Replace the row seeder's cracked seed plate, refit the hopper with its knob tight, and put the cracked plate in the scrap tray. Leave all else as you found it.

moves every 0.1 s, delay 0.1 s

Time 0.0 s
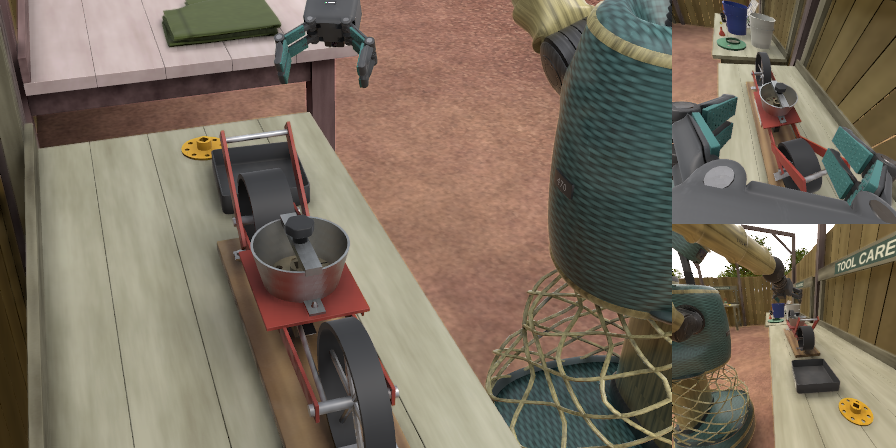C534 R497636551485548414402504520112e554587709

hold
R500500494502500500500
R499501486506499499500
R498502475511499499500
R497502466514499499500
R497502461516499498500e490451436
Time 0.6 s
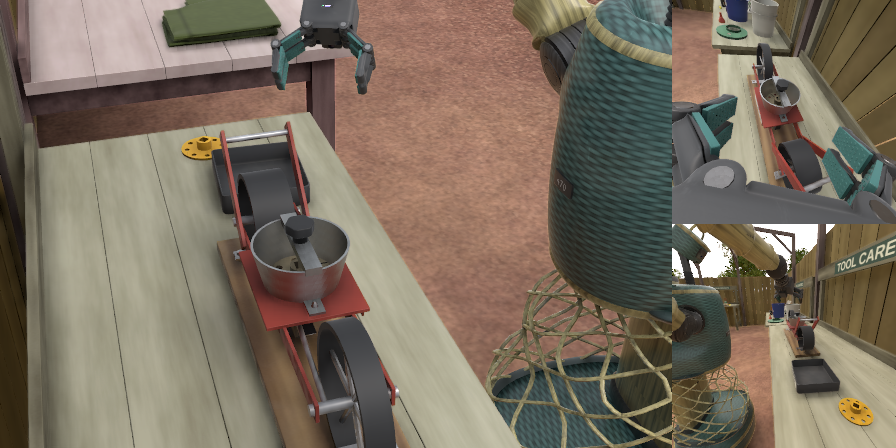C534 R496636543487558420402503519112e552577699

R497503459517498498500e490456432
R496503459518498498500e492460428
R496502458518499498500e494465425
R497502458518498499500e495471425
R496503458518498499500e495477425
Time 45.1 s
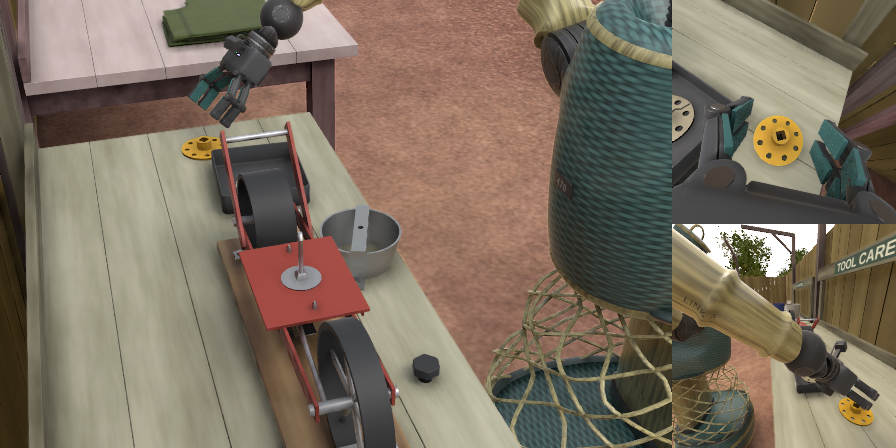C534 R440695645438567459445500583084e562583711

hold
hold
hold
R497507498500500500490
R494516497500500500473
R490523497
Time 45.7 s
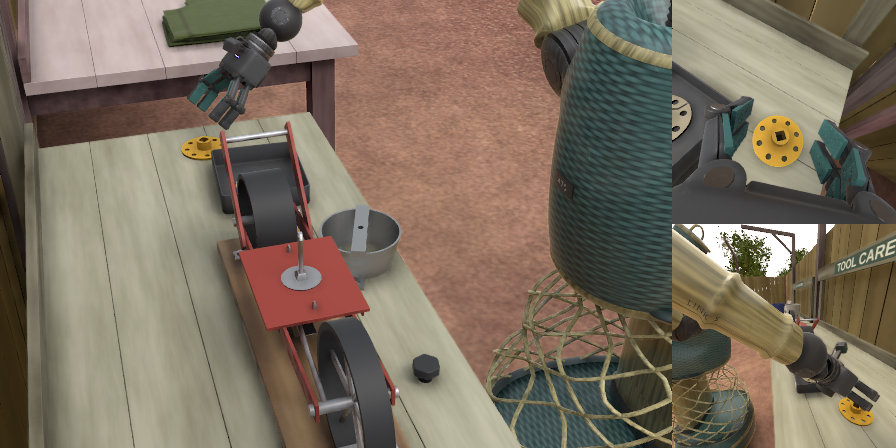C534 R439697645438567459445500583080e561584711

R489525496500500500479
R491521496
R495515497
R498506498
R500501499
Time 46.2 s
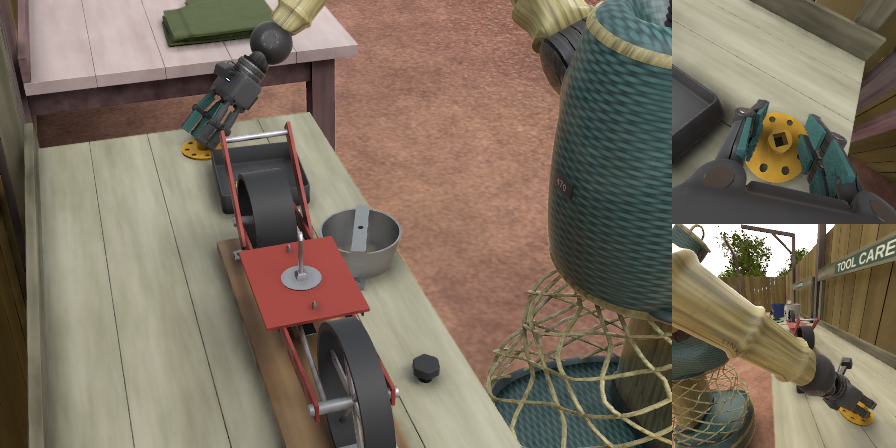C534 R435708644438567459445500583050e552591711

hold
R501499499501500501460
R500499500501500500460
R500499500500500500460
R500500499500500500462
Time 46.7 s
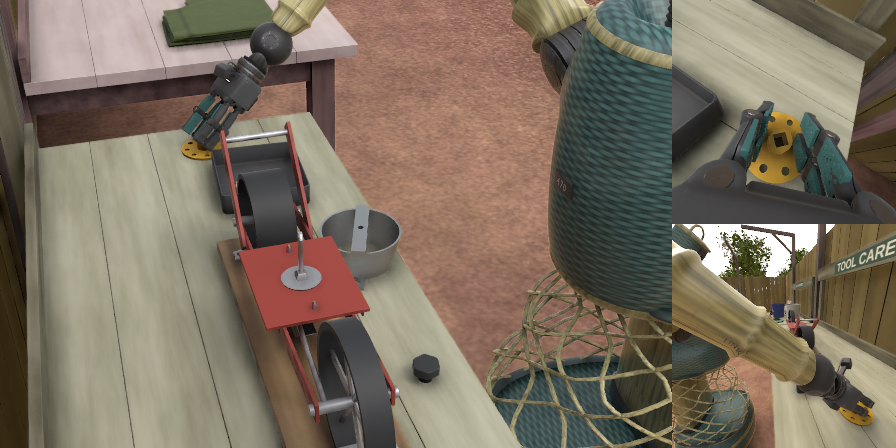C534 R435708643438567459445500583029e551591710

hold
hold
R501500500
hold
hold
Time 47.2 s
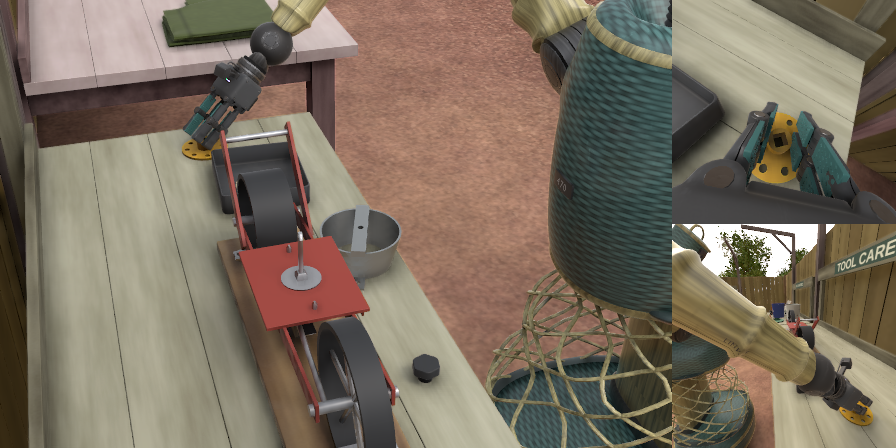C534 R435708643438567459445500583028e551591710

hold
R501490497
R502479494
R506470483500497500500
R510467472500495500500
R512465467500494500500
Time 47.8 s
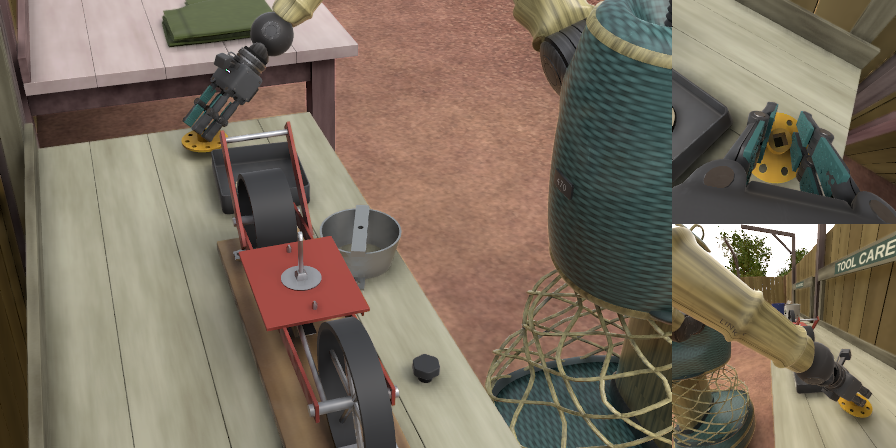C534 R436700640438567458443500582028e554586708

R513464464500493500500e511481492
R514464463500493500500
R514463463500493500500
R514464463500493500500
R513464464500493500500
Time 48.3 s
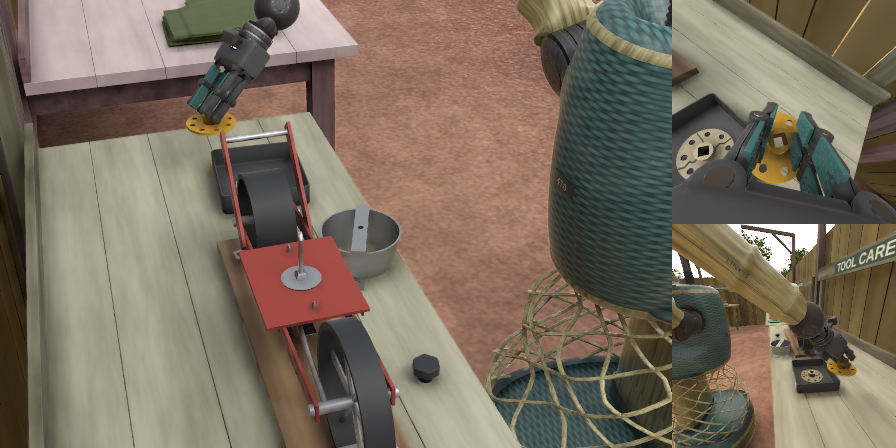C534 R443681621444567451434499575028e560573701

R513464464499493500500
R513465464499493500500e508490495
R514465463500493500500e507490493
R514466462500493500500
R515468460500493500500
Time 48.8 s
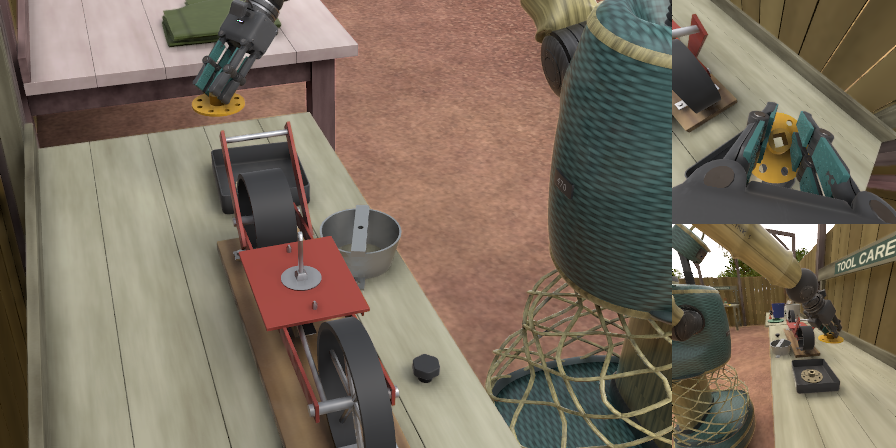C534 R450661601451567445425500566028e564565695

R515471459499493500500
R516476457499493500500
R516480455499493500500e493493487
R517485453500493500500e490494485
R518488452500493500500
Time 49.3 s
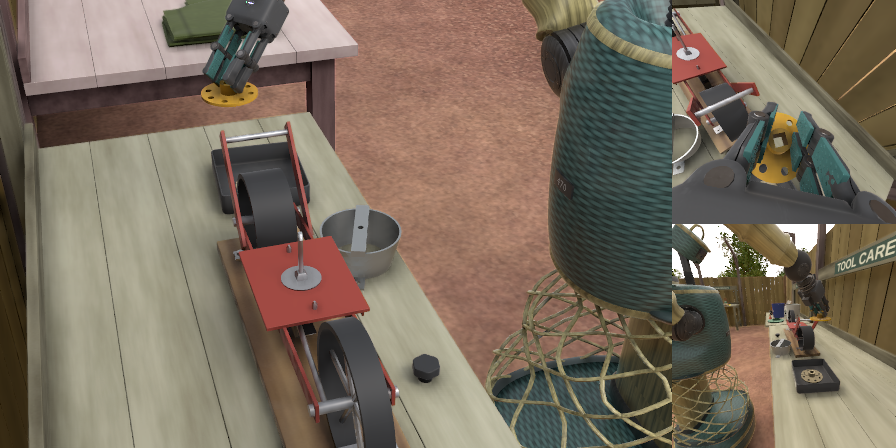C534 R459646577458567438417500556028e564558687

R518493451499493500500
R518496451499493500500
R518499452499493500500
R518500451500493500500e482497476
R518501450500493500500
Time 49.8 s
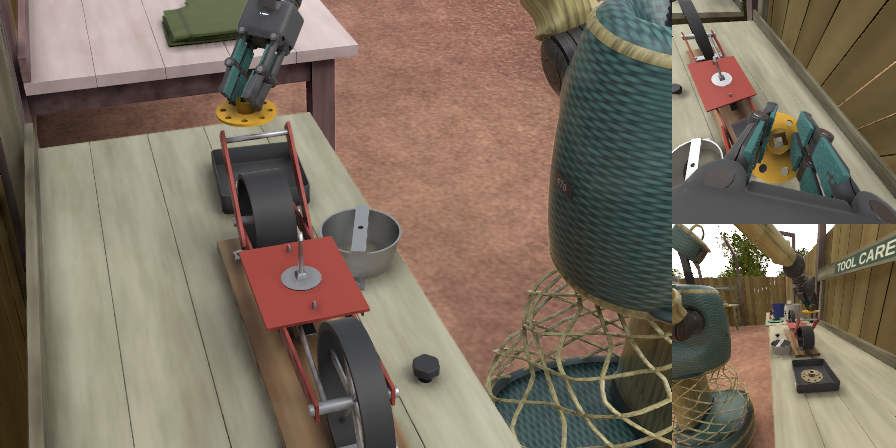C534 R468643550466567434411500545028e557553673

R518502451499493500500
R518503451499493500500
R518504451499493500500
R517506451499493500500
R518508451499493500500e479503468
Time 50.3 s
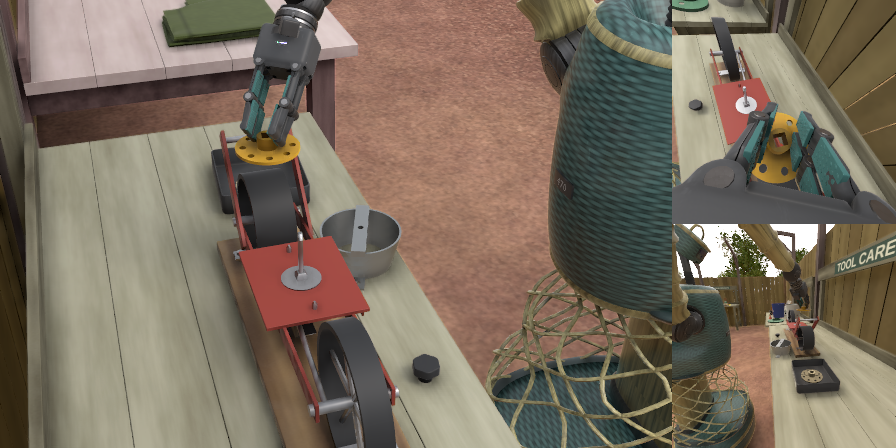C534 R478644523475567430406500533028e548551656

R518509452500493500500e479504467
R517509453500494500500e480505466
R515509458499494500500e482506469
R513510464499495500500e484507473
R508512478499497500500
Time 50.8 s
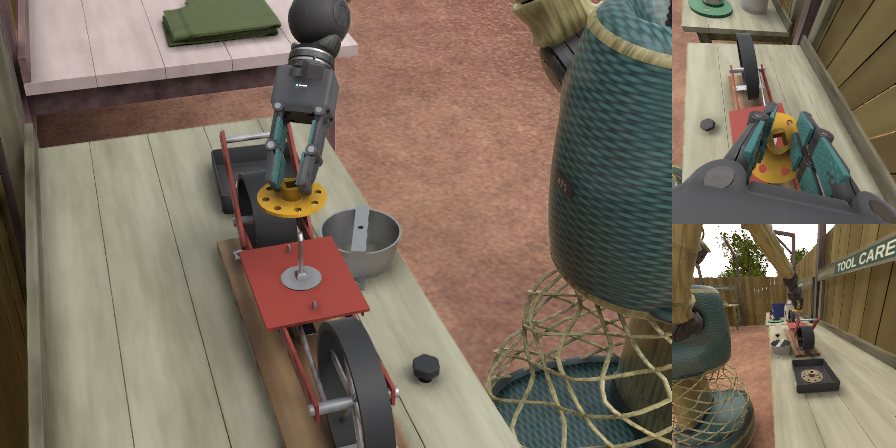C534 R488649497484567428402500521028e538552636

R503513490
R501508497
hold
hold
R500500500
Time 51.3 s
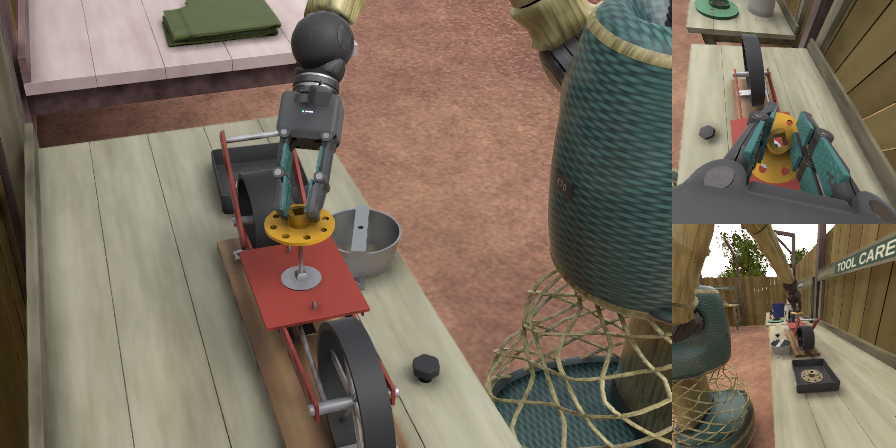C534 R490653490486566426402500519028e534555631

hold
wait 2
R500511500
R500522500
R500531500
R500534501
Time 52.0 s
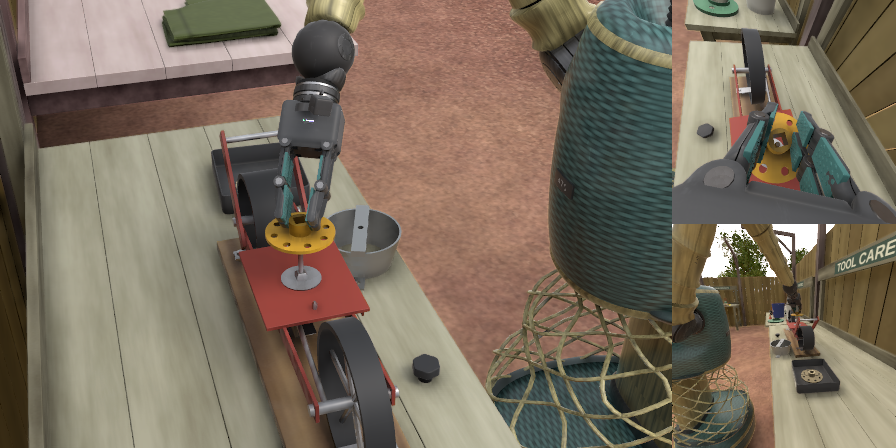C534 R490658490486567427402500518028e532556629

R500530501
R500522500
R501515500501500501500
R501511500
R500509500500500500500
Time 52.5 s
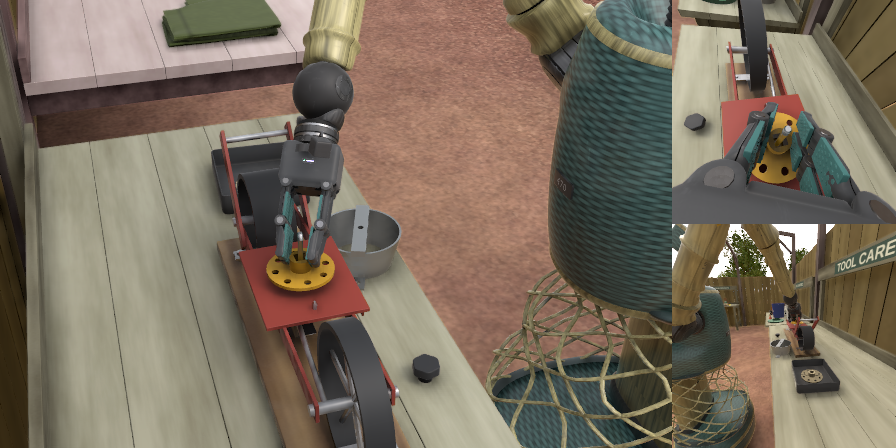C534 R490673491486567427402500518028e526561625

R499509500
hold
R500503500
hold
hold
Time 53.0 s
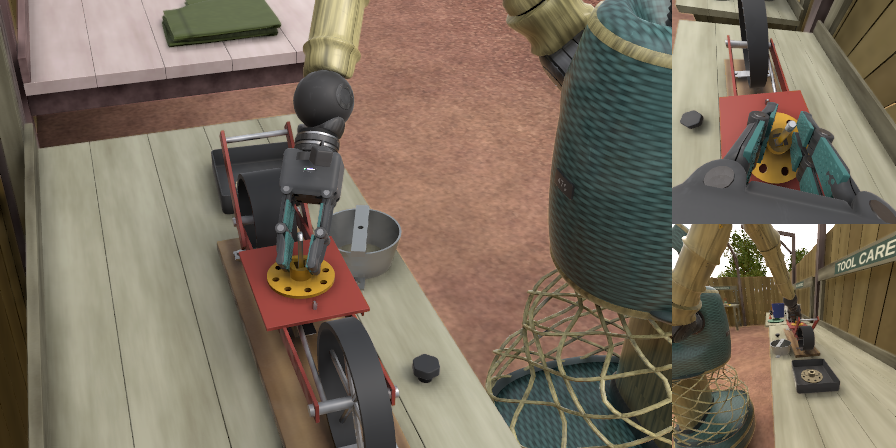C534 R490675491486567427402500518028e524562624

R500502500500500500526
R500501500
R500500500
hold
hold
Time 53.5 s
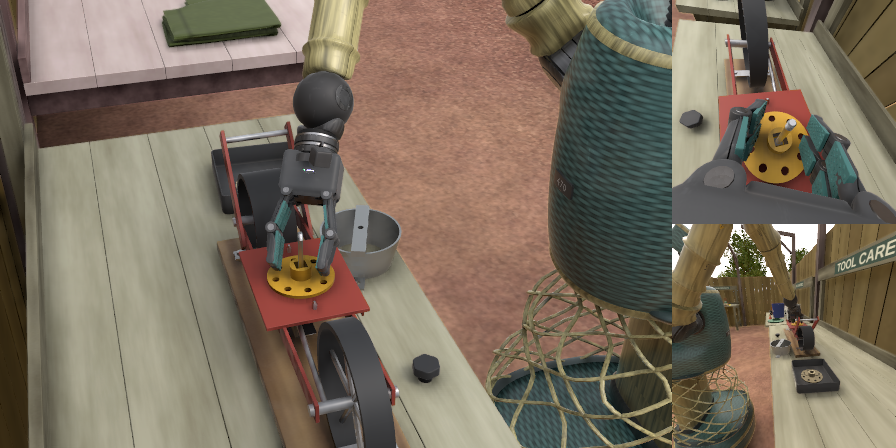C534 R490676491486566427402500518054e524563624

hold
hold
hold
R501491506
R503482512
R507473519
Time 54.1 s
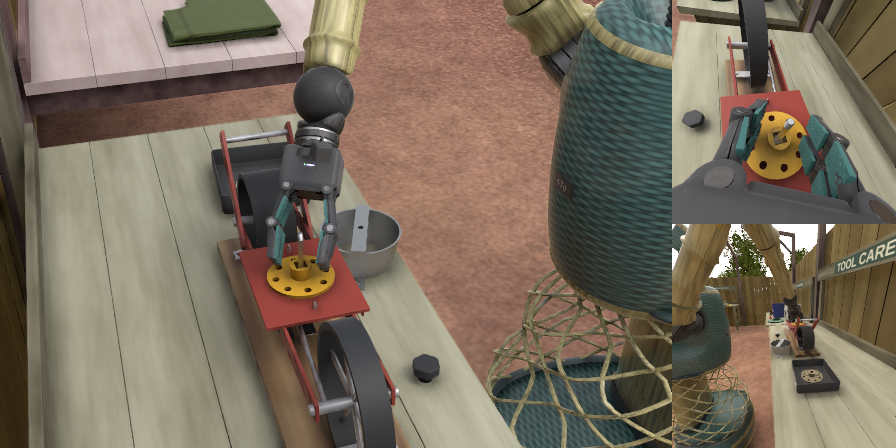C534 R490673493486566427402500519054e525562626

R510471522
R516481522501499500500
R522495520501499500503
R527506525500498500500
R529512533500497500500
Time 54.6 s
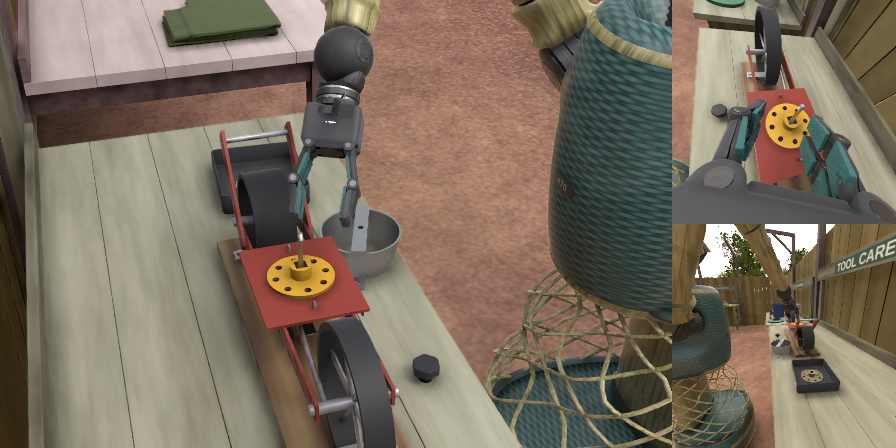C534 R499664504486567427402499517058e535555638

R525517540
R520520543500498499503
R514522545501497499500
R509523546501497500500
R507524546501498500500
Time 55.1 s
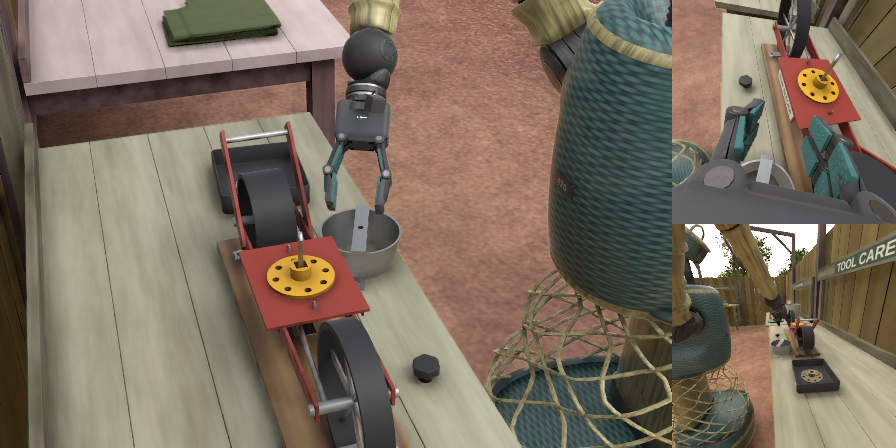C534 R510674528490567426401499513060e538559659

R506523546501498499503
R504522544500498499500
R503520540500498500500e506527543
R502516529e507519531
R502510518502499500500e505511518
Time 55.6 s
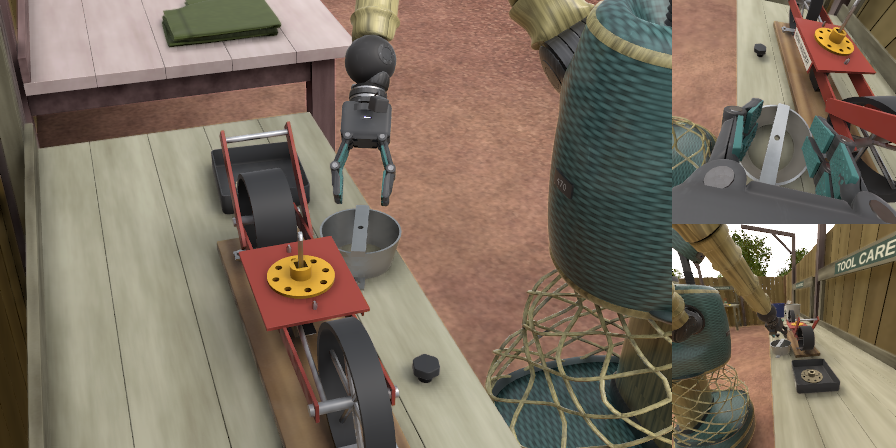C534 R514686551493566425400500509063e540573685

R500505509e503504508
Re501500502
R500501501
R500500500500500500500
hold
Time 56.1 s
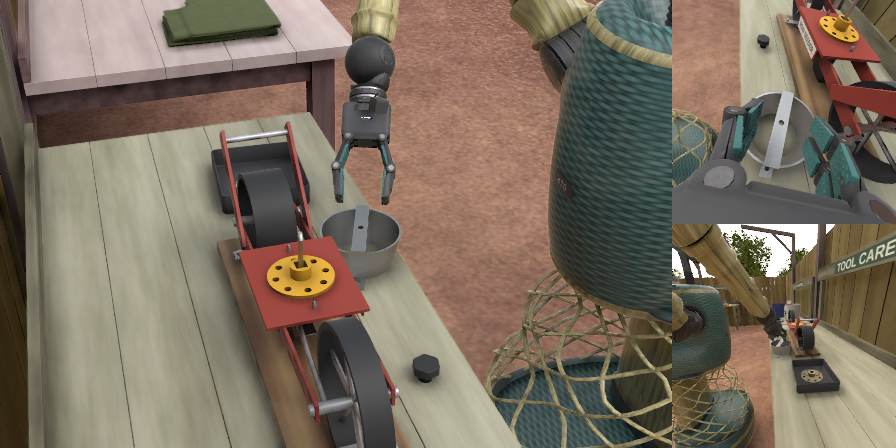C534 R514688555494567426400500509063e542577690

hold
hold
hold
R500508494500500500494
R500517488500500500484
R498523483
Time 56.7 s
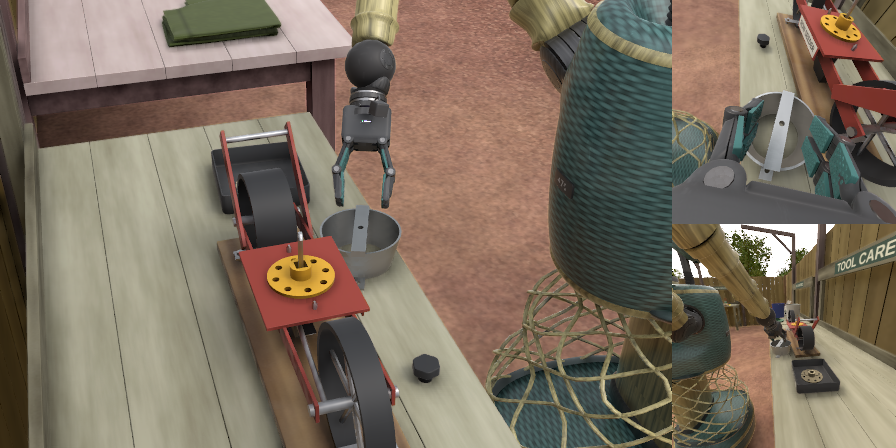C534 R514691553494567426400500509056e540577689

R498525483500500500495
R499522486
R500516490
R501508495
hold
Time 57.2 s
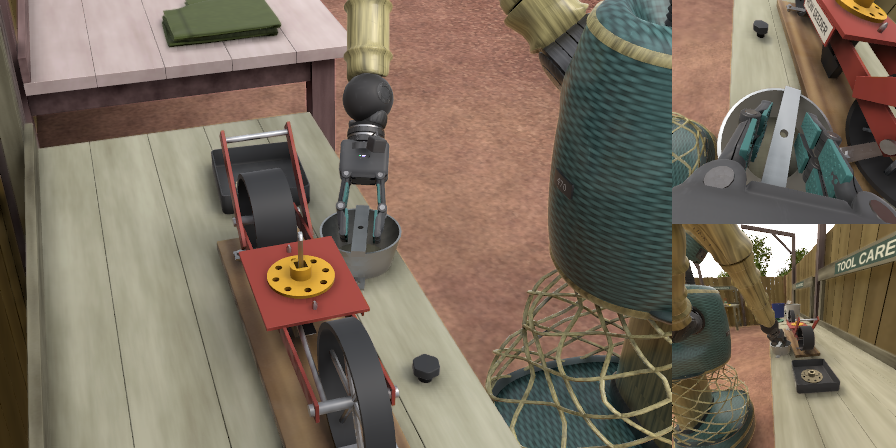C534 R513702546494567426400500509042e527578675

hold
R500499500500500500460
R500500499500500500460
R500500500500500500460
hold
hold
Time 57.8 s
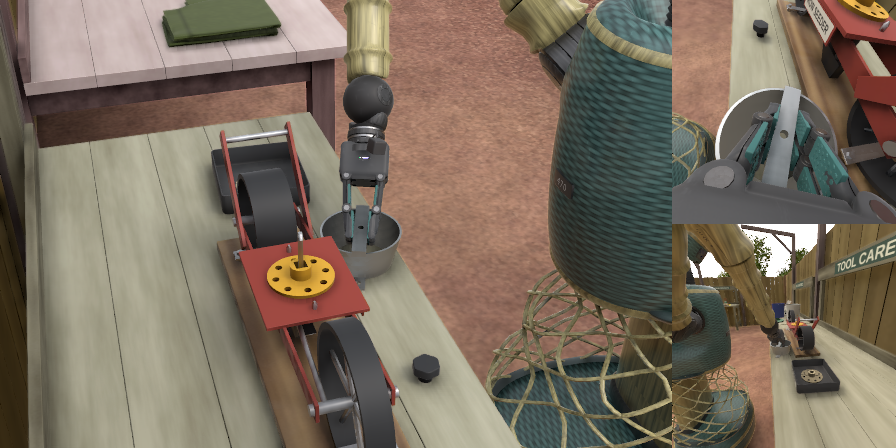C534 R513702546494567426400500509022e526579674

hold
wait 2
R500489499
R501477498
R503464493500498501500
R505455488500496500500
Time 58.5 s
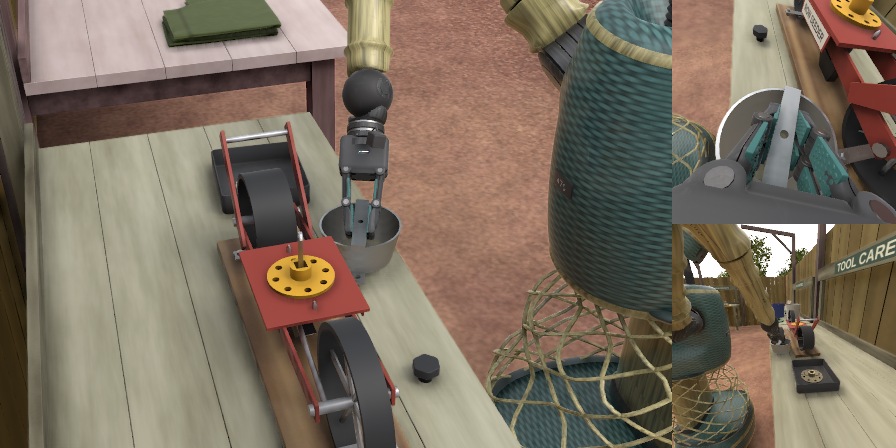C534 R513697546494567426400500509022e530576676

R505451484500495500500
R506450482500494500500
R506450479499494500500
R504451477499494500500
R499453474499493500500e497501498
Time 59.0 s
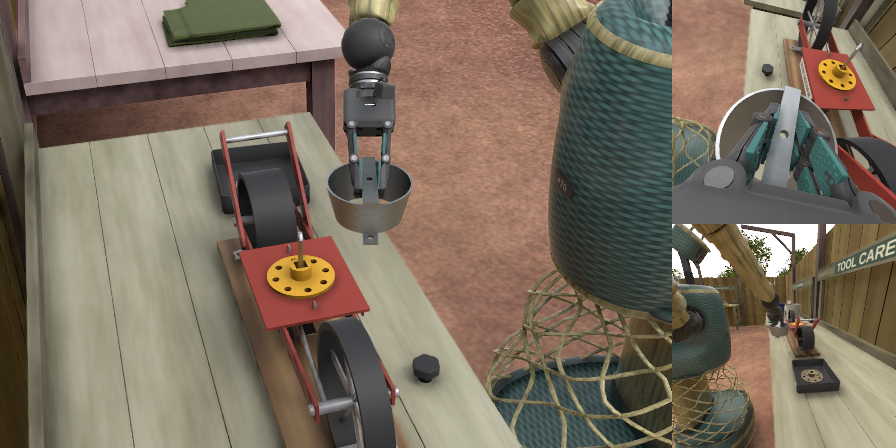C534 R516672537501567426400500499022e540569679

R494457469499492500500e488505491
R487465464499493500500e480506481
R481473459499493500500e472508473
R476481457499493500500e467511467
R472490457499493500500e466514464
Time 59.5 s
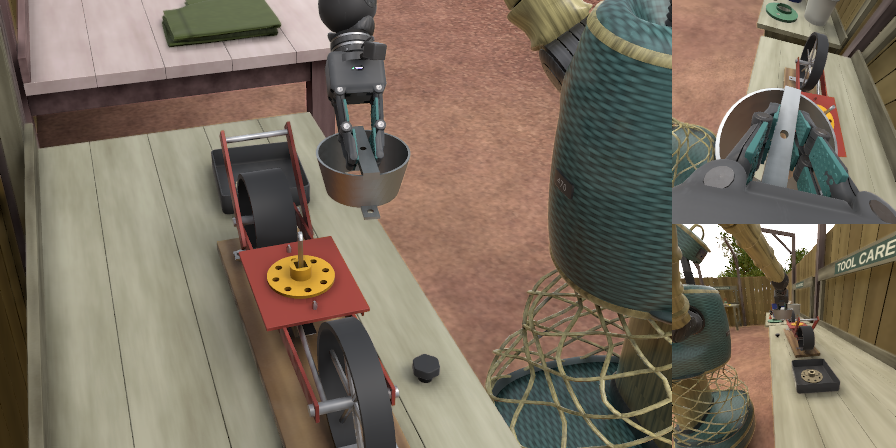C534 R511650519511567427401500485022e533570670

R469497457499494500500e466517461
R469501458499495500500e467519461
R472506463499495501500
R476512470499496501500
R485522481499498500500
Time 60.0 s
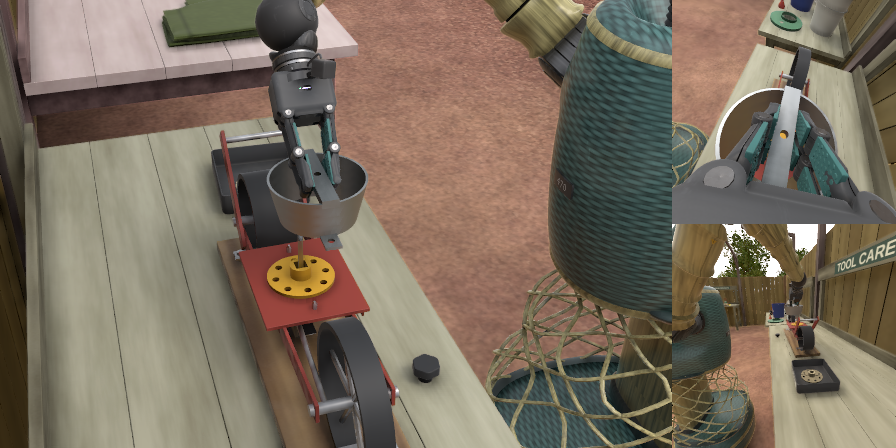C534 R495649496520567429404500473022e515579649

R492529492
R497526498
R500519500e494509499
R501510501e496506500
R501504501
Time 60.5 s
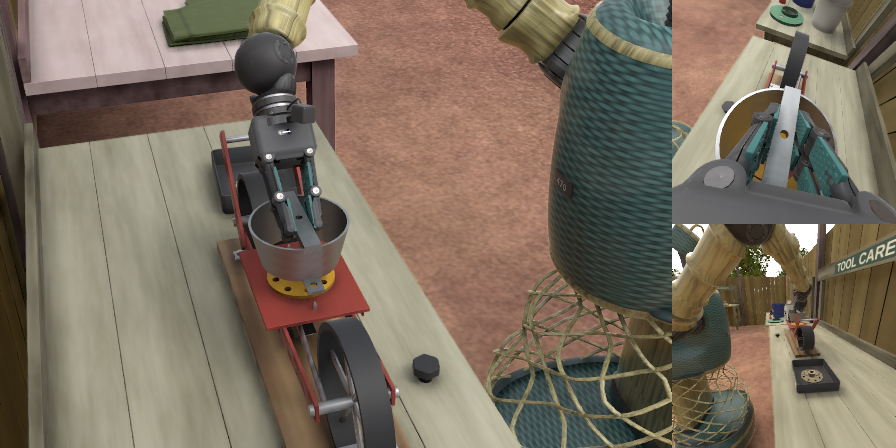C534 R491662490521567429404500471022e508586642

hold
hold
hold
hold
R500499501
R499500501
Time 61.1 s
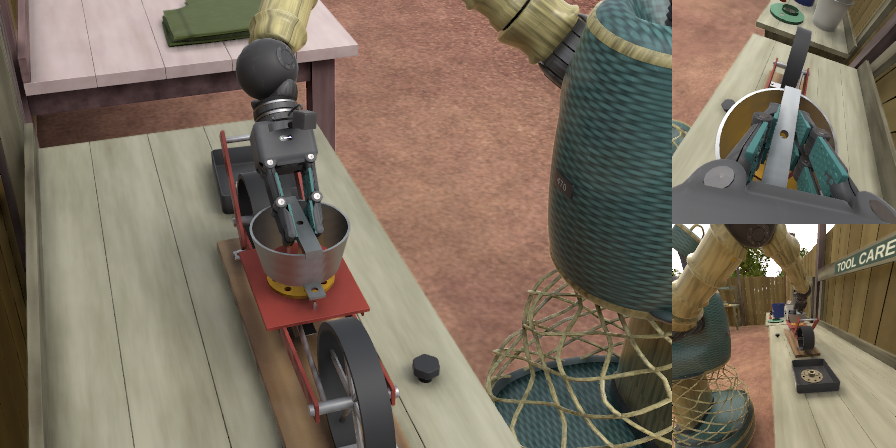C534 R491663491521567429404500471022e507587643

R499502501
R500503501
R501504500
R500504500
R500505500
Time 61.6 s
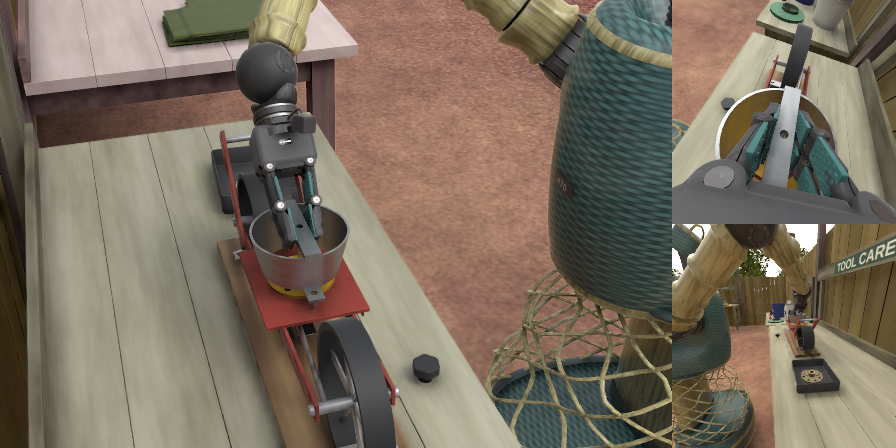C534 R491665491521567429404500471022e507588643

R500504500
R500504500
R500504500
R501505501
R501505501
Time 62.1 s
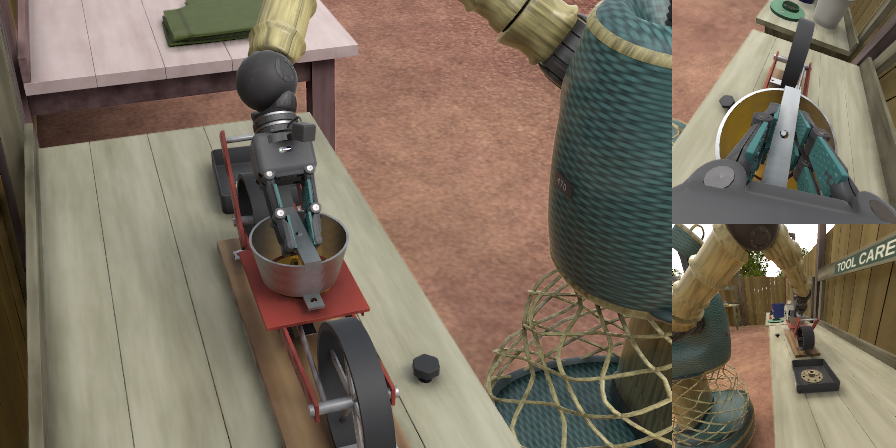C534 R490668491521567429404500471022e506589642

R500504500
R500504500
R500503500
hold
hold
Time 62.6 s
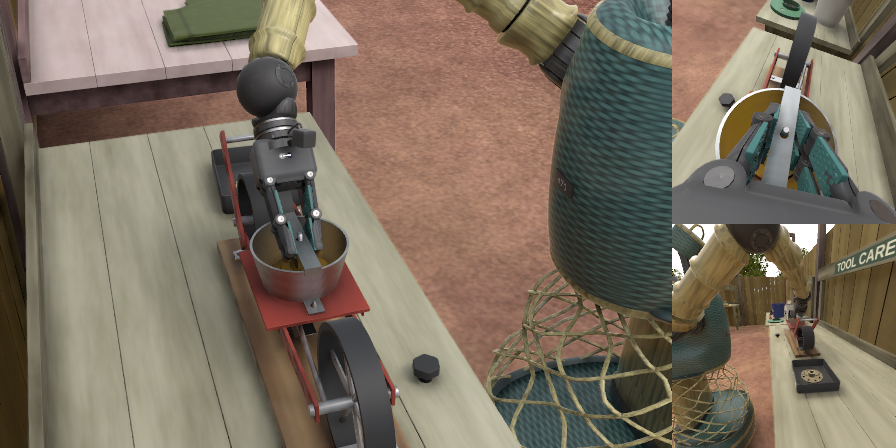C534 R491670491521567429404500471022e505590642

R500501500500500500526
R500500500
hold
hold
hold
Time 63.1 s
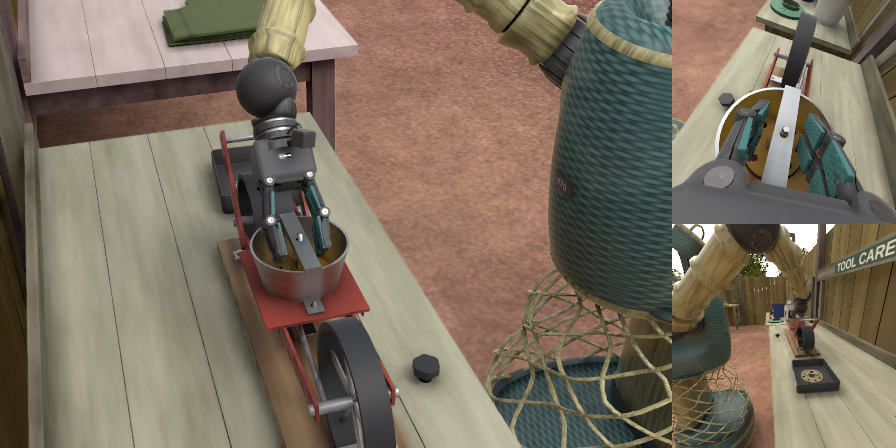C534 R490671491521567429404500472049e505590642

hold
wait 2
R500489503
R499478506e507493509
R501471507501499501500e509490510
R504472505501498502500
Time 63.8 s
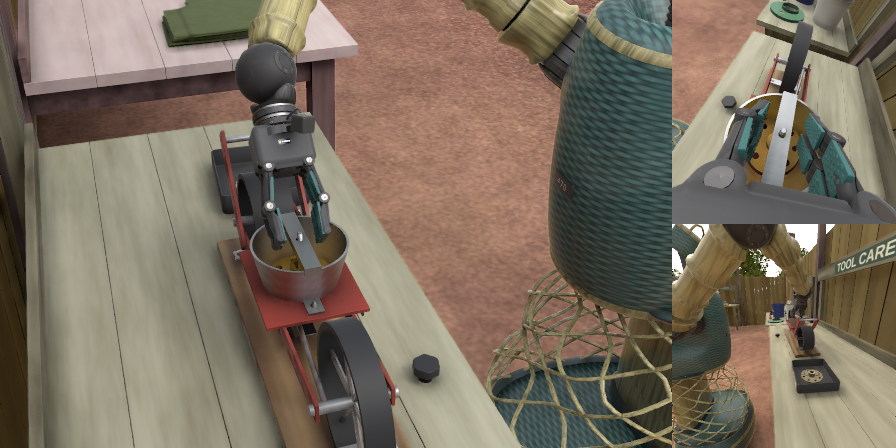C534 R490664493521567429404500471048e507588644

R509480500503495503500
R516490495505492505504
R522495490507489507500
R528497487508487508507
R530498487508486509500
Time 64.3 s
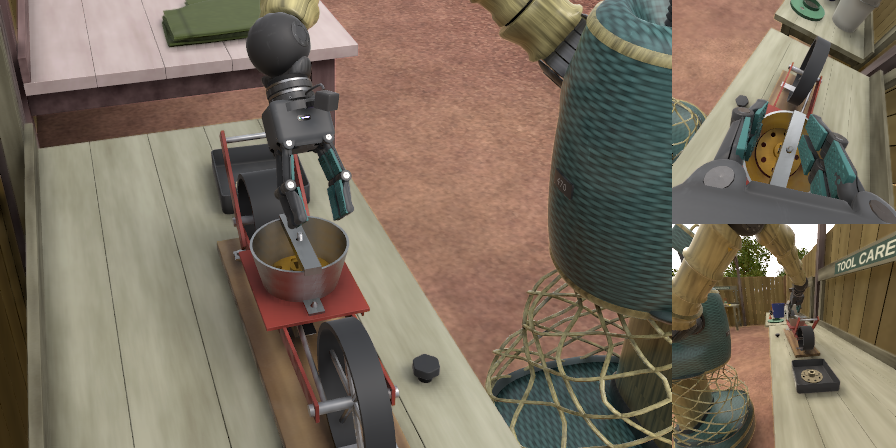C534 R498656491524575438410494458055e512580640

R530500488508486509500e509483471
R528503488509486509500e508485470
R526509489509486509505
R524514490508486509500
R522517491508486509500
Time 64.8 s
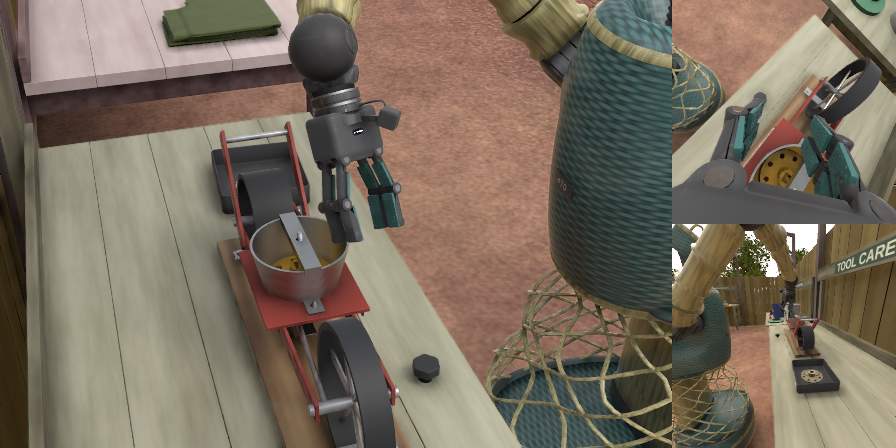C534 R514659484524587458426488434061e517570623

R519520492509486509503
R518523492509486509506
R518524492508486509500e507497465
R517525493508486509500
R516527494508486509500
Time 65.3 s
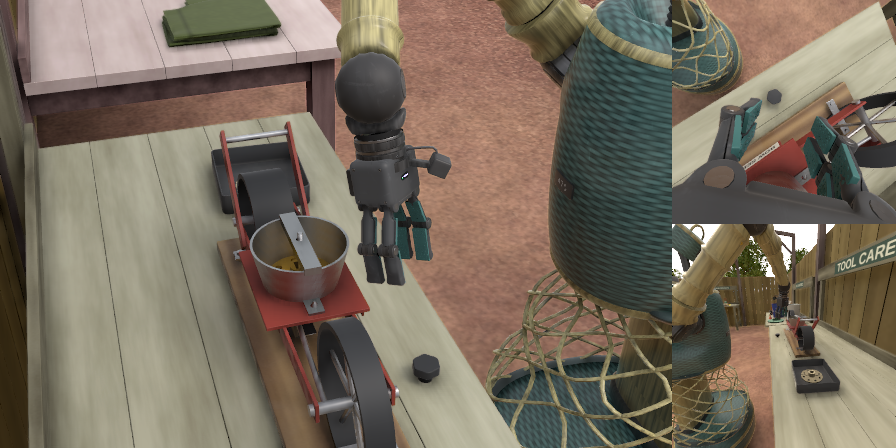C534 R524671480517596478449490415067e522565604

R516527493508486509505
R516527493509486509500e513498461
R515528494509487509500e513500460
R512531495507489508503e512502464
R509531496505491506504
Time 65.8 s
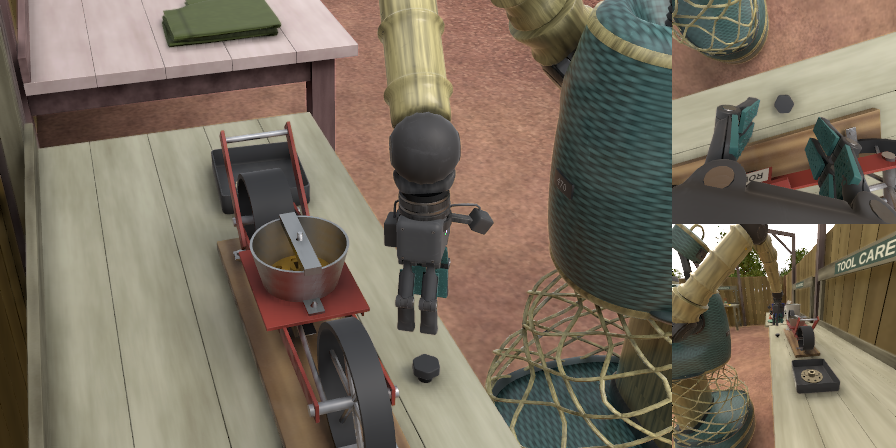C534 R533686477504600497474498403074e528564582

R504526498
R501519499
R500510500
R500504500
hold
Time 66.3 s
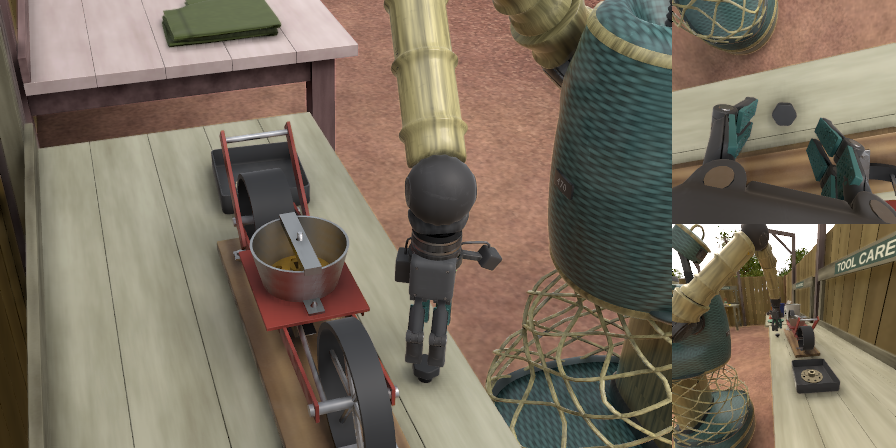C534 R534697476500600500480500402076e530567572

hold
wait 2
R500507500500500500494
R500515500500500500485e496507494
R500523500e495510490
R500525500500499500497e496511488
